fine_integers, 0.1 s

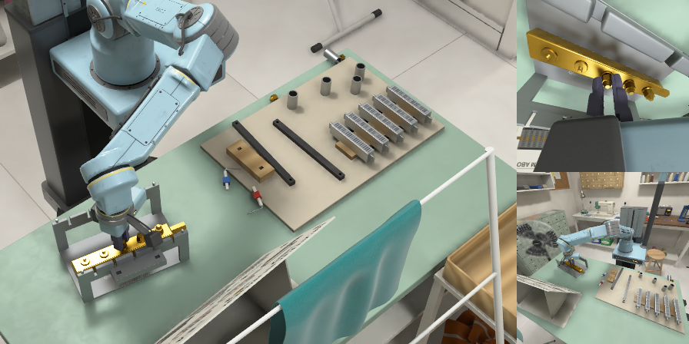R 531 -337 51, 0 0 -100, -42 91 0, 12. Camera 1408 -803 1369, -48 45 -75, 66 75 3
53138,-33673,5136,-6754,30660,-29,1180

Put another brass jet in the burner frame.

52775,-33692,5035,877,31380,-36,0
